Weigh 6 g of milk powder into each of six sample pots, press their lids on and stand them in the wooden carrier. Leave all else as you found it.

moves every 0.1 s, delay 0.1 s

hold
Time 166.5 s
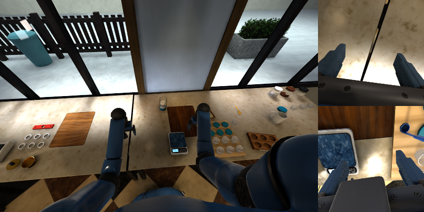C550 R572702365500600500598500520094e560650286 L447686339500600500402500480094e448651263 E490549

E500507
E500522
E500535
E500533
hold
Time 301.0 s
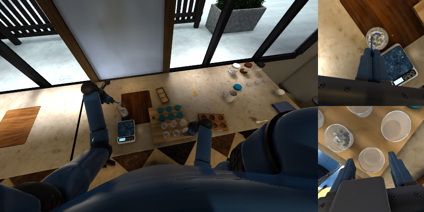C558 R555719329471594518555501583066e552654242 L419670363511594533583510445006e435643272 E490557

hold
R500500500
R500500500501500500496
R500500500
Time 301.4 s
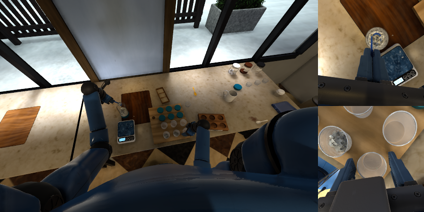C558 R554723330471594518555501583066e552654242 L419670363511594533583510445006e435643272 E490557

hold
hold
hold
R500500500500500500496
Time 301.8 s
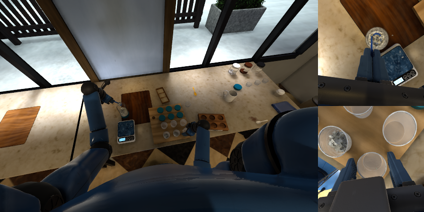C558 R554723330471594519555500583062e552654242 L419670363511594533583510445006e435643272 E490557

hold
R500499500500500500496
hold
R500500500500500500496
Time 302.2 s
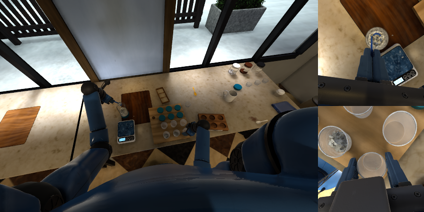C558 R554723330471594519555500583054e552654242 L419670363511594533583510445006e435643272 E490557

hold
R500500499500500500496
hold
R500500500
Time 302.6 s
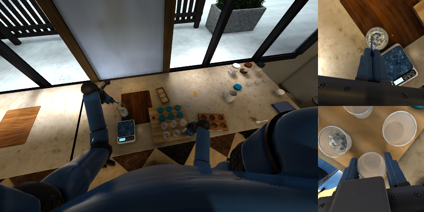C558 R554723330471594519555500583051e552654242 L419670363511594533583510445006e435643272 E490557

hold
hold
R500492500 L502505502496500503500
R499482500 L505511504492500506500
R494470501500499500500 L507516507489500508500
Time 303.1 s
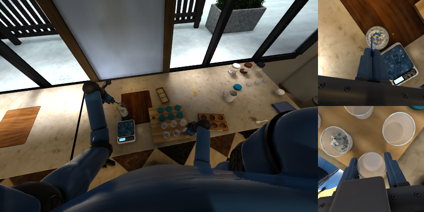C558 R554720330472594519556500583051e552654242 L420672364508595529582510444006e436643273 E490557

R486465501499498500500 L508520508487500510500
R470476502499497500500 L508522509486500511500
R454492503500495501500 L508523508487500511500
R447500503500494501500 L508527505489501509500
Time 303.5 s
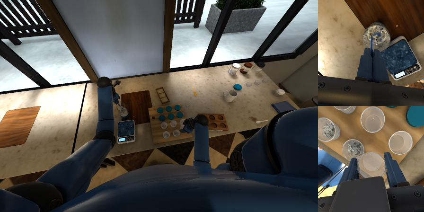C558 R544709330472594517553500585051e553654240 L423681367494599509581510442006e439637283 E490557

R446500503500494501500 L508531502492501507500
R445500503501494501500 L506529501495500505500
R445501503500494501500 L504525500497500502500
R445501504500495501500 L501521500
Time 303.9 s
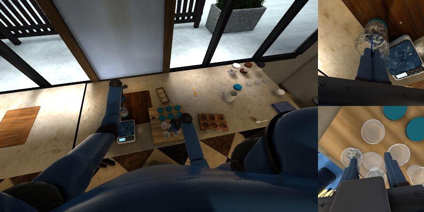C558 R520709331470594515545500590051e556654243 L426694368484599497579511440006e443632290 E490557

R446501503500495501500 L498517501501500499500
R446500503500494501500 L496510502504500501500
R445500504500494500500 L496502504506500503500
R445501504500494500500 L497493504507500505500
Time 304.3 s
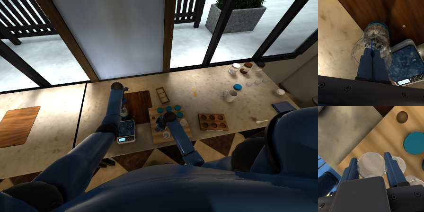C558 R497709332469594513537500593051e554654253 L425700369483599500579513441006e443632290 E490557

R446501503500494501500 L497485504506499505500
R446500503500494501500 L498480501504500502500
R446500504500494501500 L498476498503501497500
R446500504500495500500 L497479494501500491500
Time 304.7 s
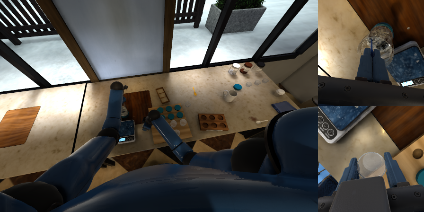C558 R476710333468594510530500596051e544653264 L424694370479597507579522442006e444635286 E490557

R446500503500495500500 L496483491501500486500
R446500503500494501500 L495488490505501486500
R447501503500494501500 L494492490511501488500
R450503503500495500500 L494494490513500489500
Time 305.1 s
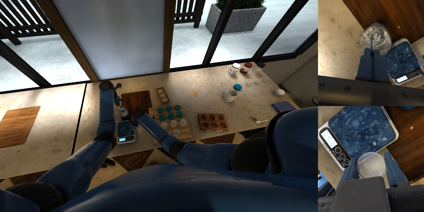C558 R452710334467594507522500598051e530648275 L423686367495599512581511442006e440638281 E490557

R457506502500495500500 L494495491513500490500
R473514501 L494496492514500490500
R489521501 L495496492514500489500
R498518501 L496496493512500491500
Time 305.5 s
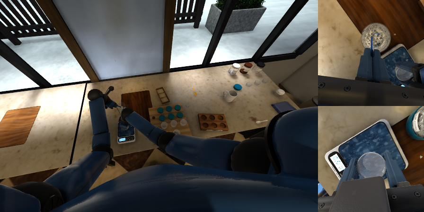C558 R434715334467594504515501599051e515639284 L420684362513593535583510445006e437645269 E490557

R500510500 L497497495509500493500
R501504500 L498499497505500496500
hold
hold
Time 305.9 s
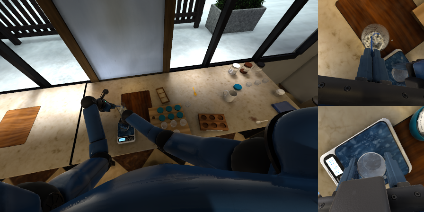C558 R433719335466594505515500599051e512637285 L418683360521586546583509446006e436648261 E490557

hold
hold
hold
hold
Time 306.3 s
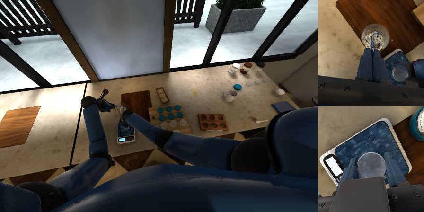C558 R433719335466594505515500599051e512637285 L418683360521587546583509446006e436648261 E490557

R501501500500500500515
hold
hold
hold
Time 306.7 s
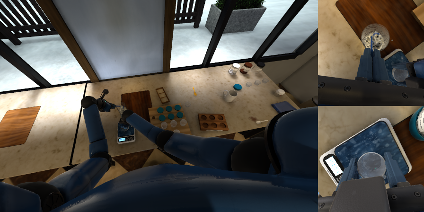C558 R433719335466594505515500599051e512637285 L418683360521587546583509446006e436648261 E490557

hold
hold
R501495500
R503488499
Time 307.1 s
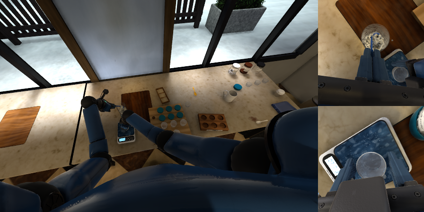C558 R433719335466594505515500599066e512637285 L418683360521587546583509446006e436648261 E490557

R509477497500499500500
R515465495500498501500
R521460491500494503500
R525461485500490505500
